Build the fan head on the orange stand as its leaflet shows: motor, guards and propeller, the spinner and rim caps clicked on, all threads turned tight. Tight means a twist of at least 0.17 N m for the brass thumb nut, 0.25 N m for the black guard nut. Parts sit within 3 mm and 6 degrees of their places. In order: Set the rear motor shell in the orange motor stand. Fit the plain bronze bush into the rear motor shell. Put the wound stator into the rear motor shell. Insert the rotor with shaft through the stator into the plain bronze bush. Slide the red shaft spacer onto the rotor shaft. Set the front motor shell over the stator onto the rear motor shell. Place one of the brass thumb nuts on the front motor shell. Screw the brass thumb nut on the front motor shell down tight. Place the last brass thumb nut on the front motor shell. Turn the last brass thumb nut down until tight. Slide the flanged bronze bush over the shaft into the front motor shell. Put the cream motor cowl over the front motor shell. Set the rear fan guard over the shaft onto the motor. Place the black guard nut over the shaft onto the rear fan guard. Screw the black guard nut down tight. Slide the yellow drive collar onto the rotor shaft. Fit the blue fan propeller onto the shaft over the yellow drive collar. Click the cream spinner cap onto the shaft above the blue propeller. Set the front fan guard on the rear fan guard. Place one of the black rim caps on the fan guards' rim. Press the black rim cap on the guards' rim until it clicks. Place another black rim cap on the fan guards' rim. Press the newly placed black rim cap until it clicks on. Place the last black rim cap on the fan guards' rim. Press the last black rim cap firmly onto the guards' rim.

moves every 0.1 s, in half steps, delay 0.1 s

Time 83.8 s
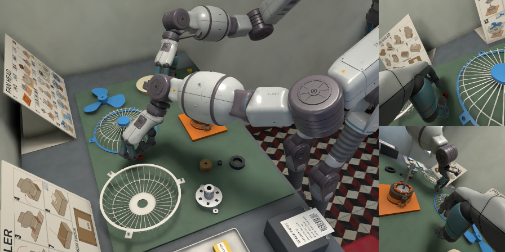C543 R472682515492598481462479410040t521528653i533588655m509588655e575666607 L453700438500600500571500570016t524467633i526416636m509446593e570618400

L501530498
L501518498
L500506500
hold
hold
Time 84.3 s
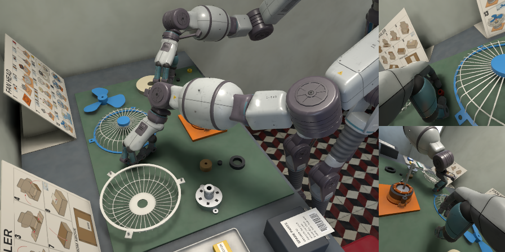C543 R472681515492598481462479410040t521528653i533588655m509588655e575666607 L453706438500600500571500570016t524467633i526417635m509446593e570620402

Lt500498500i500501500
Lt500495500i500505500
hold
hold
Li500504501
Lt500499500i500504501
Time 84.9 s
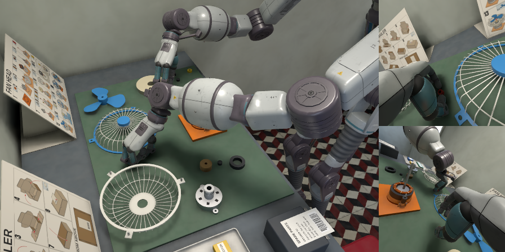C543 R472682515492598481462479410040t521528653i533588655m509588655e575666607 L453706437499600500571500570009t524462633i526421635m509446593e570620402

Lt500499500i501504501
Lt500498500i501505500
Lt500497500i501505500
Lt500496500i500505500
Lt500496500i500505501
Lt500500499i500501499
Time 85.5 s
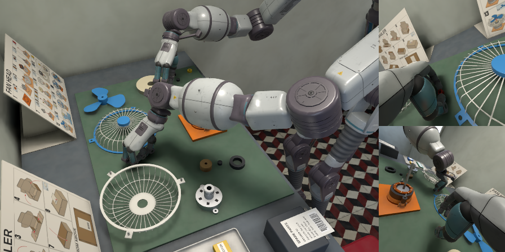C543 R472681515492598481462479410040t521528653i533588655m509588655e575666607 L453706437499600500571500570003t524459634i527426635m509446593e570620401

Lt500498498i500503498m500500498
Lt501496497i501504497m500501496
hold
Lt501495498i501505498m500500496
Lt500496499i501505499m500500496
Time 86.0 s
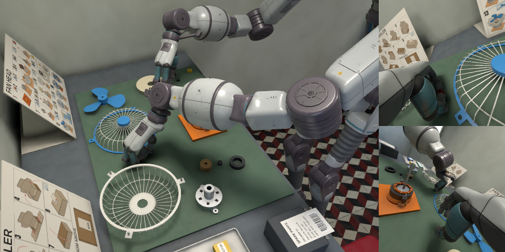C543 R472681515492598481462479410040t521528653i533588655m509588655e575666607 L453706438500600500571500570001t525459632i527427634m509447589e570620402

Lm500500496
Lm500500496
L500498500t500495498i501505498m500500496
L503484504
L508466506500504500500m500499497
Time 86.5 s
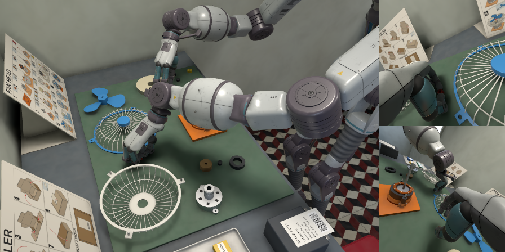C543 R472681515492598481462479410040t521528653i533588655m509588655e575666607 L453706438500600500571500570001t524458633i527428635m509447582e570620401

L525446520500512500500e509474462
L547438532500522500500e518468449
L563434547500530500500t501495499m500499498e525468441
L570432551501534498500e527470442
L576438557502536496500e526472446
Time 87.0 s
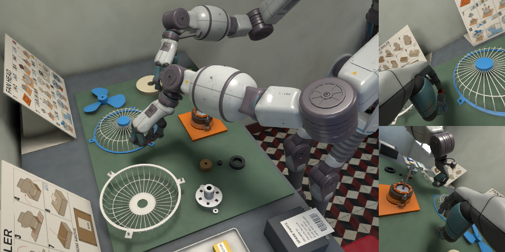C543 R472681515492598481462479410040t521528653i533588655m509588655e575666607 L463691446498600499582502557002t524458633i527428635m509445579e574614391

L575436558501538498500e524470451
L575434558501538498500e521466457
L578440558500538496500e518470462
L578440558502538496500e516470466
L577440559501538498500e514468469
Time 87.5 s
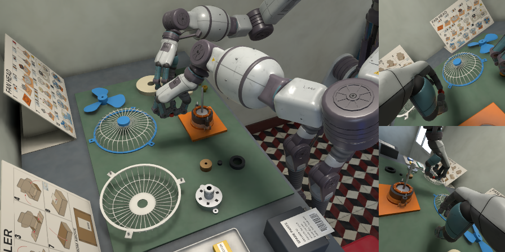C543 R472681515492598481462479410040t521528653i533588655m509588655e575666607 L482675461499600499596501528002t525458633i527427635m509445579e580607379

L579444560501538498500e511468474
L579446560501538498500e509468480
L574454557502538496500e507474483
L566464551502534496500e504478488
L548486537501524498500
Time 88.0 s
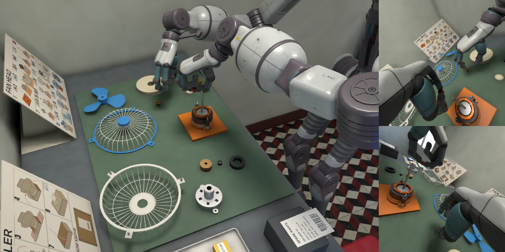C543 R472681515492598481462479410040t521528653i533588655m509588655e575666607 L501662476499600500600501495002t525458633i527427635m509445579e583599373

L529504522501514498500
L513510509
hold
hold
hold
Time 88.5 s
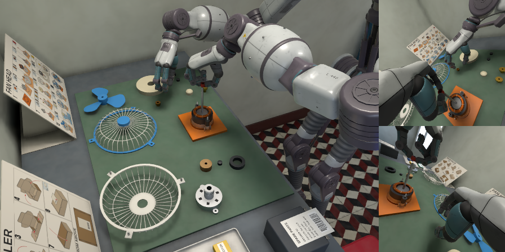C543 R472681515492598481462479410040t521528653i533588655m509588655e575666607 L506662480500600500599500487002t525458633i527427635m509445579e584599372

L498508504
L497516505
L497522505
L499520502
L500514500
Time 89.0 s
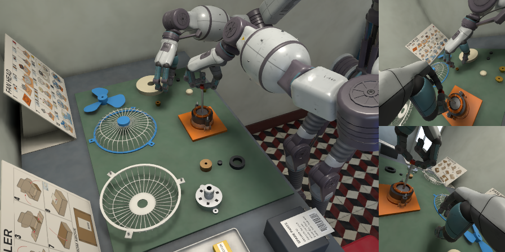C543 R472681515492598481462479410040t521528653i533588655m509588655e575666607 L506665481500600500599500487002t525458633i527427635m509445579e584600373

hold
L500500500
hold
L500502500
L500512500
L500524500
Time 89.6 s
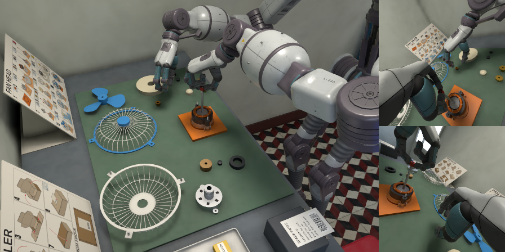C543 R472681515492598481462479410040t521528653i533588655m509588655e575666607 L506666481500600500599500487002t525458633i527427635m509445579e584602373

L500536500e502514505
L500546500e503518506
L500556500e505526507
L500562500
L500558500
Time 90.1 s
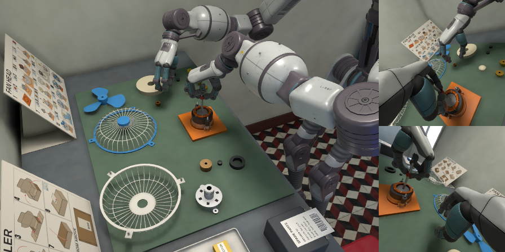C543 R472682515492598481462479410040t521528653i533588655m509588655e575666607 L506677481500600500599500486002t525458633i527427635m509445579e585606375

L500546500
L500536500
L501528498
L500514500
hold
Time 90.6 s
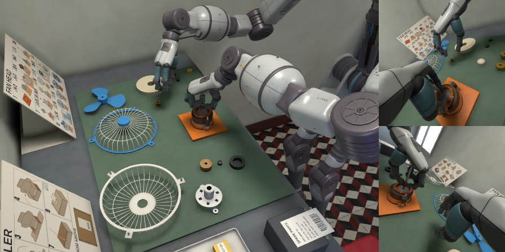C543 R472681515492598481462479410040t521528653i533588655m509588655e575666607 L506687481500600500599500487002t525458633i527428635m509445579e587613376

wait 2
Lt500498499i500503499
Lt500501500i500501500
Li500499500
hold
Lt500501500i500499500
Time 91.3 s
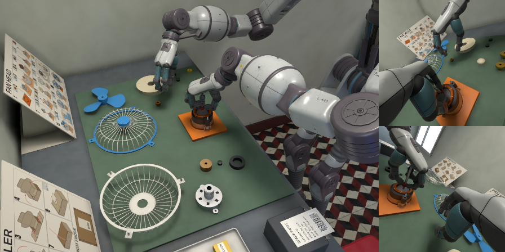C543 R472681515492598481462479410040t521528653i533588655m509588655e575666607 L506688481500600500599500487004t524460633i527427635m509445579e587613376

Li500499500
Lt500505500i499494499m500500501
Lt500505500i499494500m500501507
Lt500503500
Lm500500507
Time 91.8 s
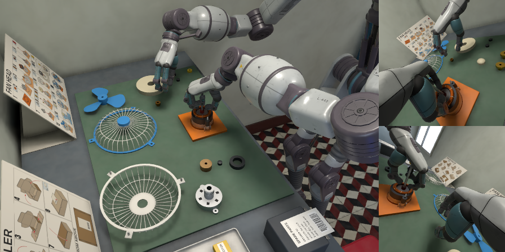C543 R472681515492598481462479410040t521528653i533588655m509588655e575666607 L506688481500600500599500487010t524464633i526421635m509445581e587613376

Lt500499500m500500507
Lm500500507
hold
hold
L500488500
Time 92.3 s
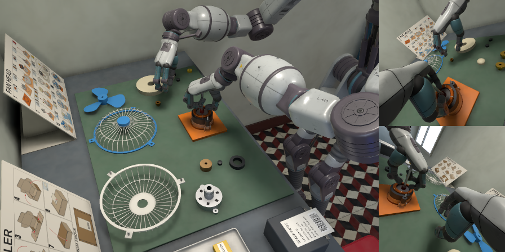C543 R472681515492598481462479410040t521528653i533588655m509588655e575666607 L506688481500600500599500487011t524464633i526420635m509446592e587613376

L500472500e494478494
L500454500
L498448499
L501454498
L500466500
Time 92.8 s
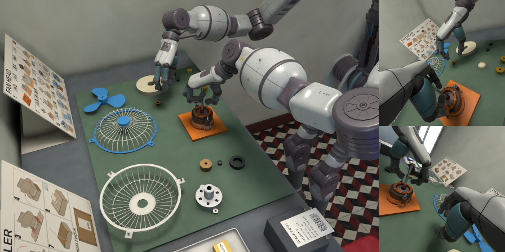C543 R472681515492598481462479410040t521528653i533588655m509588655e575666607 L506680481500600500599500487010t524464633i526420635m509446593e586609375

L500482500
hold
L500498500
hold
hold
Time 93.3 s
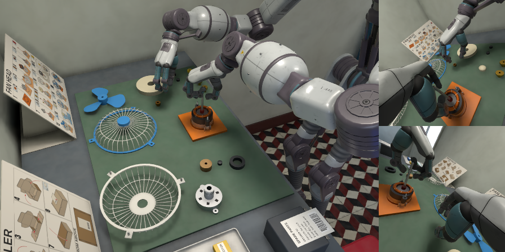C543 R472682515492598481462479410040t521528653i533588655m509588655e575666607 L506675481500600500599500487010t524464633i526420635m509446593e585607374

hold
Lt500501501i499498502m499500501
Lt500508509i499488512m499499514
Lt501522518i500470519m498488538
Lt499539518i505459515m499453556
Lt498540509i508466505m501428545
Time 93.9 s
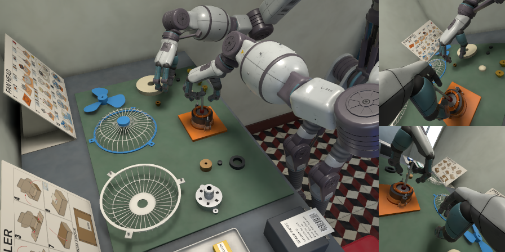C543 R472681515492598481462479410040t521528653i533588655m509588655e575666607 L506675481500600500599500487039t525478648i525397653m507441621e585607374

Lt498526501i507485500m502447523
Lt498511499i504493499m502470502
Lt499505499m501487499
hold
hold
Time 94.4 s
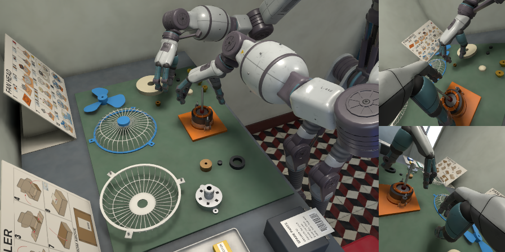C543 R472681515492598481462479410040t521528653i533588655m509588655e575666607 L506675481500600500599500487119t522513652i533372654m509372654e585607374

L500500482t500496501i500504500m500507500
L500500462t500492501i500507500m500511500e520484475
L499498434t500490501i500509500m500512500e537478456
L500498414t499490500i501507499m500510500e552476446
L503500397500500500500t499490500i501507499m500510500e564476439
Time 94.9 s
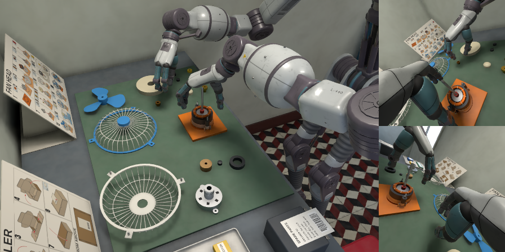C543 R472681515492598481462479410040t521528653i533588655m509588655e575666607 L506675471500600500599500487102t522504653i533382655m509382654e589604370

L502496390501500503500t499489500i500508500m500511500e571472438
L501496387t500489500i500510500m500511500e574470442
L501500387t500489500i500511500m500511500e571472447
L500500389t500489500i500511500m500511500e570472454
L500500389500500500500t500490500i500511500m500505500e568472457
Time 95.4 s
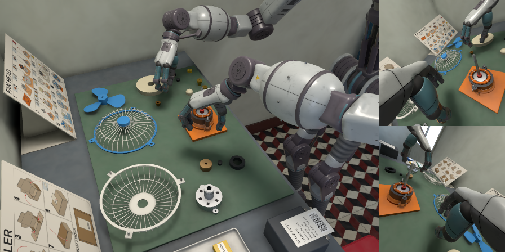C543 R472681515492598481462479410040t521528653i533588655m509588655e575666607 L507674443498600500599502486070t521488653i534396655m509398654e607597355

L498498388499500502500t500492500i500505500m500505500e566470461
L501500387t500498500i500505500m500503500e564472466
L503502388501500503500t500498500e562474469
L500500389
L501506396t501500500
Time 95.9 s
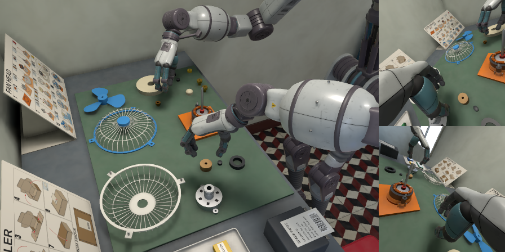C543 R472681515492598481462479410040t521528653i533588655m509588655e575666607 L508674415497600500599503486054t521480653i534406655m509405654e624590346

L500504407t500499500m500501500
L499506429
L500508453
L499504477
L500500491m500499500
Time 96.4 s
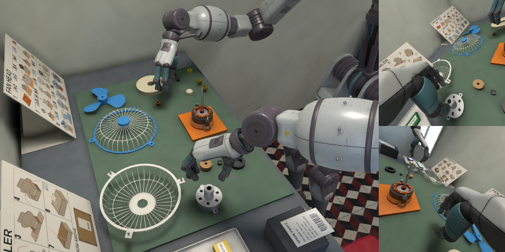C543 R472681515492598481462479410040t521528653i533588655m509588655e575666607 L509676396497600501599503486052t521479653i534406655m509406654e634587343

L500500500
hold
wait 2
L502514501
L502528501e496508503
L504544502e495514504
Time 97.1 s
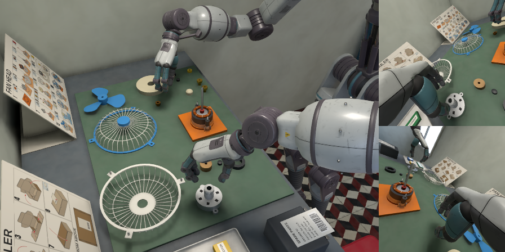C543 R472681515492598481462479410040t521528653i533588655m509588655e575666607 L509676396497600500599503486053t521479653i534406655m509405654e634587343

L502550501e494520506
L504552502e494524506
L502544501
L501536498
L500530500
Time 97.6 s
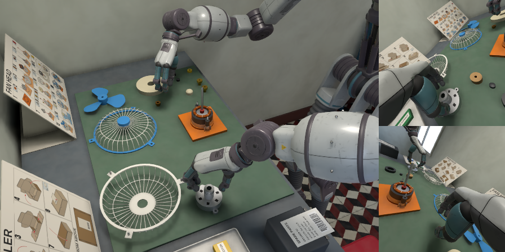C543 R472682515492598481462479410040t521528653i533588655m509588655e575666607 L510688396497600501599503486053t521479653i534406655m509405654e632592344

L500518500
L500508500
hold
Lt500498500i500502500m500502500
Lt500495500i500506500m500505500
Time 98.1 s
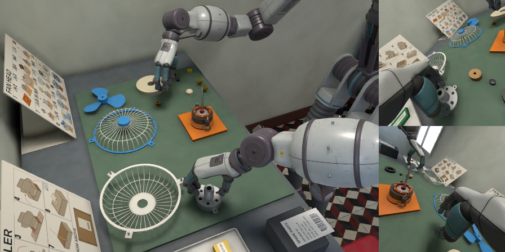C543 R472681515492598481462479410040t521528653i533588655m509588655e575666607 L510692396497600500599503486053t521479653i534406655m509405654e632594345

hold
Lt500496500i500506500m500505500
Lt500496500i500506500m500505500
Lt500496500i500506500m500505500
Lt500496500i500506500m500505500
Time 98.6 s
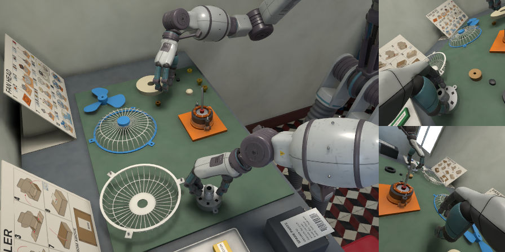C543 R472681515492598481462479410040t521528653i533588655m509588655e575666607 L510692396497600500599503486038t521472653i534415655m509413654e632594345

Lt500496500i500506500m500505500
Lt500496500i500506500m500505500
Lt500495500i500506500m500505500
Lt500495500i500506500m500505500
Lt500495500i500500499m500505500
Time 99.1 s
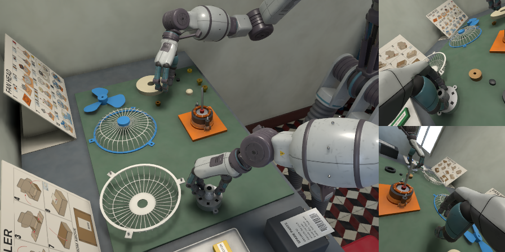C543 R472681515492598481462479410040t521528653i533588655m509588655e575666607 L510692396497600500599503486024t522467653i534423655m509421655e632594345

Lt500501500m500505500
Lt500495499i499505499m500502499
Lt501489497i499509499m500504498
Lt501488497
Lt501487497i499507498m500504498
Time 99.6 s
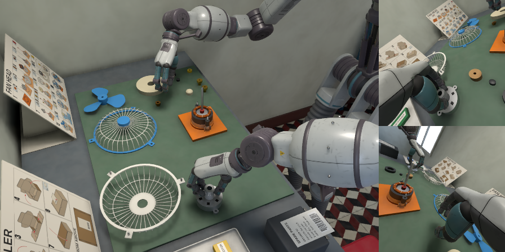C543 R472681515492598481462479410040t521528653i533588655m509588655e575666607 L510692396497600500599503486021t522465653i534425655m509423655e632594345

Lt501487497i499507498m500505498
L500500500
Lt501486497
Lt501486496i498508497
L500498500
L500484504
L500464513
L499446536t502485496m499506497
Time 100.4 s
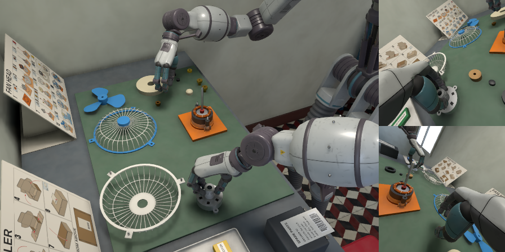C543 R472681515492598481462479410040t521528653i533588655m509588655e575666607 L510691396497600500599503486020t521465653i534426655m509423654e632594345

L499440561e486484501
L500438581t502483496i498509497m500507497e475486505
L498434592t502482495m500507497e467488507
L498438597e460492511
L498440597e456494515
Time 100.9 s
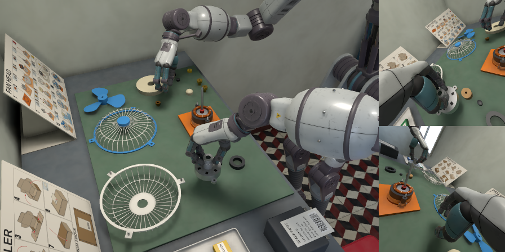C543 R472682515492598481462479410040t521528653i533588655m509588655e575666607 L509675414496600501599504486019t521465653i534426655m509423654e628591345

L498440597e449494518
L500442598e446492521
L501448600e439494524
L498444601e434492530
L498446601e429492535
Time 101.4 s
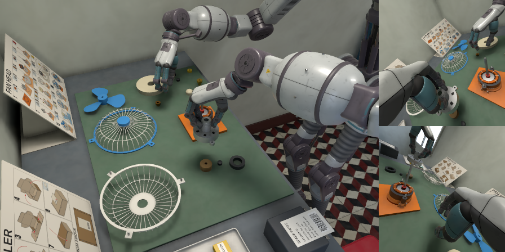C543 R472681515492598481462479410040t521528653i533588655m509588655e575666607 L508660439496600501599504486019t521464653i534426655m509423654e615589350

L500448602e426492540
L499454604e424492545
L499456604e422492549
L498462597e425492551
L500472589e434498551
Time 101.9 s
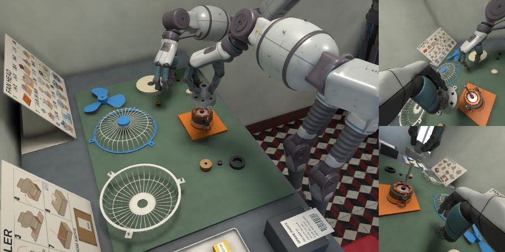C543 R472681515492598481462479410040t521528653i533588655m509588655e575666607 L507648465497600501599504486019t521464653i534426655m509423654e596587360

L499482574e446500546
L500494559e457504538
L499514540e472512528
L500524525
L501532512
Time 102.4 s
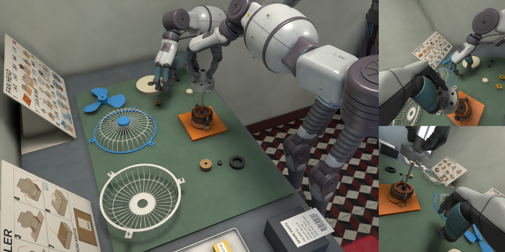C543 R472682515492598481462479410040t521528653i533588655m509588655e575666607 L506647481497600500599503486019t521464653i534426655m509423654e582588371

L501536503
L500524500
hold
hold
hold
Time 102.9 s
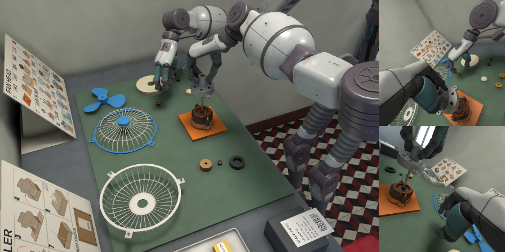C543 R472681515492598481462479410040t521528653i533588655m509588655e575666607 L506652482497600500599503486019t521464653i534426655m509423654e582592372

L500502500502498501500
L499504502504496500500
L500510500
L500516500
L500528500500498500500
L500538500e504520502
